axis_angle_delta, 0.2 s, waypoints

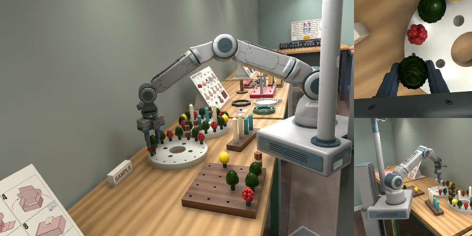R 447 550 114, 9 0 -100, 13 -99 1, 39. Base. Camera -548 968 559, 83 -46 -31, -52 -85 -12

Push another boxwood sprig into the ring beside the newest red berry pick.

position: 0.0 -0.1 -1.1; gripper: 2.9
base: 0.0 0.0 0.0
